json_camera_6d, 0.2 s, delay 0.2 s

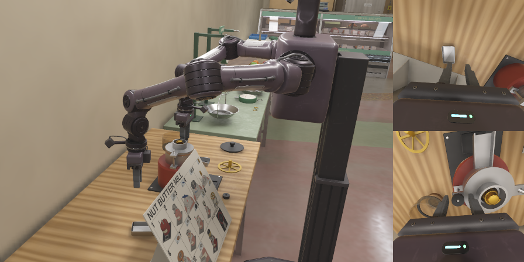R -51 28 1532, -3 93 37, -30 34 -89, 46. L -200 171 1194, -3 93 37, 1 -37 93, 30. Base. Camera 780, 3 -93 -37
{"right": {"position": [-0.051, 0.028, 1.532], "rotation": [0.953, 0.140, -0.269, -0.301, 0.341, -0.890], "gripper": 0.046}, "left": {"position": [-0.200, 0.171, 1.194], "rotation": [-1.000, -0.030, -0.005, 0.006, -0.372, 0.928], "gripper": 0.030}, "base": [0.000, 0.000, 0.000]}

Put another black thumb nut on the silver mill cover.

{"right": {"position": [-0.043, -0.005, 1.511], "rotation": [0.984, 0.093, -0.150, -0.173, 0.355, -0.919], "gripper": 0.046}, "left": {"position": [-0.200, 0.170, 1.193], "rotation": [-0.999, -0.031, -0.006, 0.006, -0.372, 0.928], "gripper": 0.030}, "base": [0.000, 0.000, 0.000]}
